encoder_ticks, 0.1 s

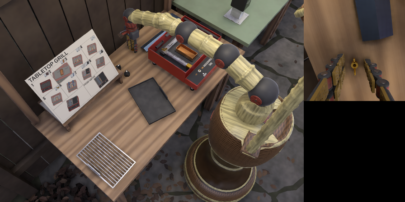R joints 15 72 10 33 0 65 100, 841 -224 821, 0 0 -100, -90 43 0, 38. Torso joints 247. Base. Camera 184 794 2218, 23 -44 -87, -89 -45 0
2224,2868,2159,2419,2049,2789,3188,38,247,0,0,2048

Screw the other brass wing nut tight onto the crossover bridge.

2224,2868,2159,2419,2049,2789,3188,0,247,0,0,2048
